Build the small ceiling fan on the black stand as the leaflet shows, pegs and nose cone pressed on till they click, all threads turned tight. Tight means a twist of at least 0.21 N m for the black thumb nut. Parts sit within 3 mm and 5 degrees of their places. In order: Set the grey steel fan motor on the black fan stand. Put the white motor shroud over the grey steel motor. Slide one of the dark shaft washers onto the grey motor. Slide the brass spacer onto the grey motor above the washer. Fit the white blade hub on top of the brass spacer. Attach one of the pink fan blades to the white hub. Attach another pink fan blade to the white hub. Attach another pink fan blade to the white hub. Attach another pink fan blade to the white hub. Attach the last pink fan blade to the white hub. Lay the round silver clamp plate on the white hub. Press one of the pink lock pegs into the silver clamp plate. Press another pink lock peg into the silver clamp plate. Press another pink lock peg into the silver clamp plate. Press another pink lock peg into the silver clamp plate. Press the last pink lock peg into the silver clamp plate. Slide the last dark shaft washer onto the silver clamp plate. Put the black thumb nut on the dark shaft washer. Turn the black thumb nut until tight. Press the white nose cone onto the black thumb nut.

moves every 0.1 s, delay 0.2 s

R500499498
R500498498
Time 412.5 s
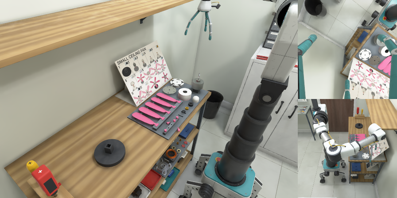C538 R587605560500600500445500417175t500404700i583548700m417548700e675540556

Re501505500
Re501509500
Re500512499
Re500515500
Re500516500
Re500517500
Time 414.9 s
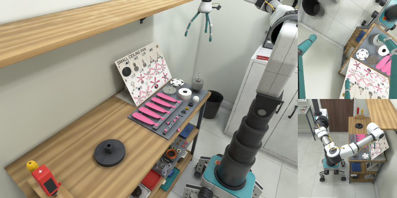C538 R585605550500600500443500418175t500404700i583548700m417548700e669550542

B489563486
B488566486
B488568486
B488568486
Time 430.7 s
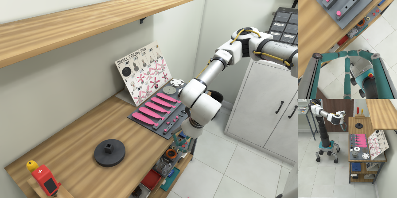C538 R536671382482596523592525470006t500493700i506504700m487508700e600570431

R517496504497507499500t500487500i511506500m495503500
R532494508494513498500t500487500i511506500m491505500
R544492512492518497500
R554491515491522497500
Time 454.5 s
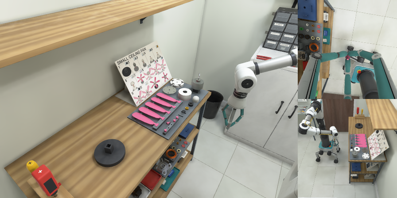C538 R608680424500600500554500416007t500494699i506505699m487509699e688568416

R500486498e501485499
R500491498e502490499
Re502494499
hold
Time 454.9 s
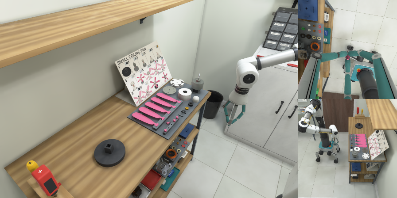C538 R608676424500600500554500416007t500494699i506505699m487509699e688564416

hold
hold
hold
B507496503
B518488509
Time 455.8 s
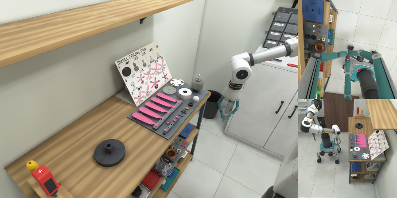C538 R601675433500600501556501417007t500494699i506505699m487509699e683563426

B534477516
B522486511
hold
hold
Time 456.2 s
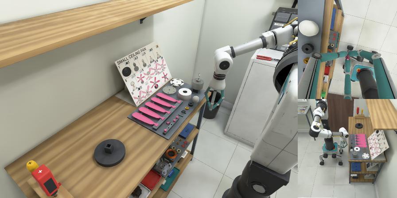C538 R590676456500600499560500420007t500494699i506505699m487509699e669563453

hold
hold
hold
hold
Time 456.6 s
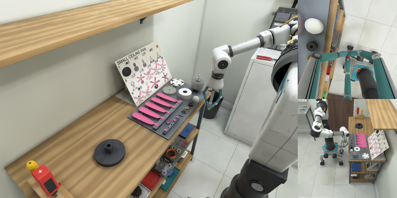C538 R588675453500600501561501421007t500494699i506505699m487509699e668563453

hold
hold
hold
R499498498t499507498m520491492
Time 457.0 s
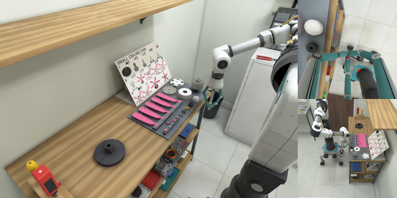C538 R589675454500600500561500420007t500494699i506505699m487509699e668563453

R499498498
hold
hold
R493497496
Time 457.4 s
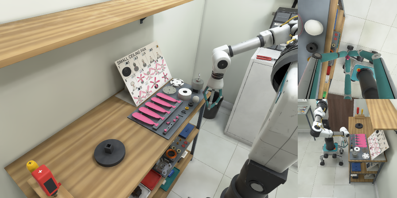C538 R589675454500600500561500421007t500494699i506505699m488509699e668563453

R485494493
R471490487500501500500
R459487483
R448485478
R441486475500501500500
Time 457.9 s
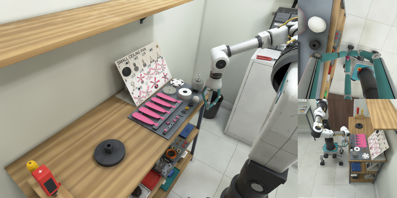C538 R585674453500600500561500420007t500494699i506505699m488509699e666566454

R438489471
R437493468500502500500
R436496466
R436498465
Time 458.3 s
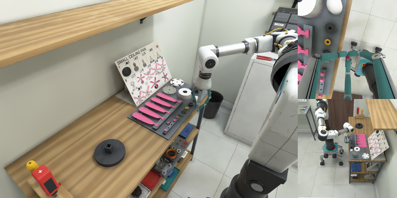C538 R565670444500600500560500420007t500494699i506505699m488509699e649586460

R437500465501501500500
R437500465501501500500e431533498
R437500465501502500500
R437499465
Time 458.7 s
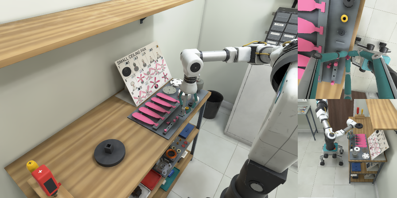C538 R548670435500600500558500419007t500494699i506505699m488509699e632598460

R437500465
R437500465500501501500
R438500464500501501500
R437501465
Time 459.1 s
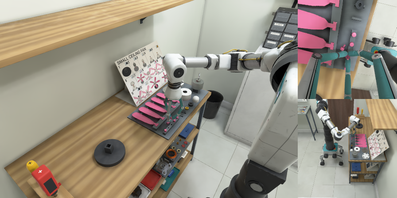C538 R528670424500600500557500418007t500494699i506505699m488509699e609606457

R439506466500501500500
R440513467
R446519470
R453523474
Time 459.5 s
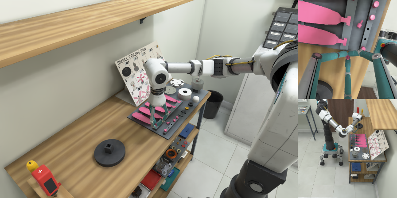C538 R508671413500600500556500417007t500494699i506505699m488509699e587611450

R468524481
R481523489
R492516494
hold
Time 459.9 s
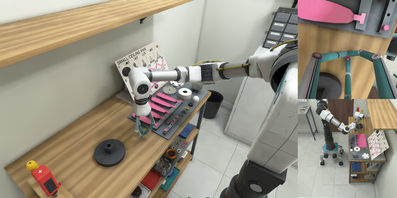C538 R492678404501600500556499417007t500494699i506505699m488509699e572613441

hold
hold
hold
hold
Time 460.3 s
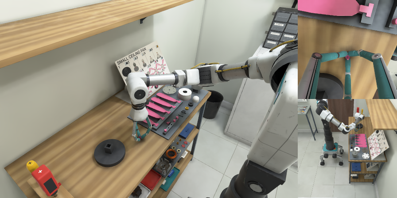C538 R490682403501600500556500417007t500494699i506505699m488509699e571615439

hold
R501499500
hold
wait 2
Rt499507497i485497495m519490492
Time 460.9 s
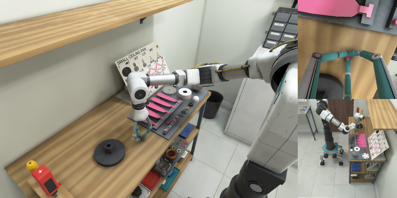C538 R490682403500600500556500417007t500494699i506505699m488509699e572615439

hold
hold
hold
R500501499
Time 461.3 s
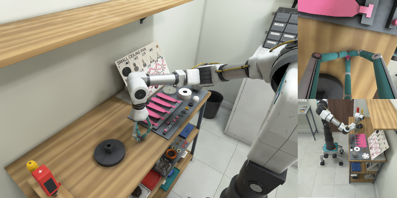C538 R490682403500600500556500417007t500494699i506505699m488509699e572615439

R500502499
R500504499
R500503498
hold
hold
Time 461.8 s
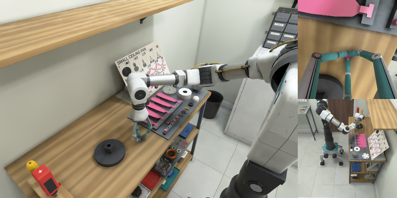C538 R490683403500600500556500417007t500494699i506505699m488509699e572615439

hold
hold
Rt499505499i488497496m515492495
Rt500502500i496499499m505497499
Rt500499500i501500500m499500500
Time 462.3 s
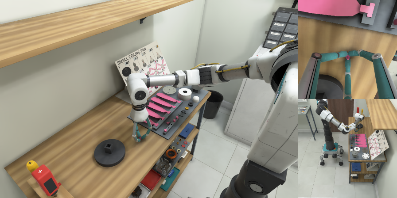C538 R490684403500600500556500417007t500494699i507505699m488509699e572615439

R500499499i501501500m499501500
R500493499t500498500i501501500m498501500
R501487499t500498500i502502500m498501500
R502479499t500493500i506504500m495503500
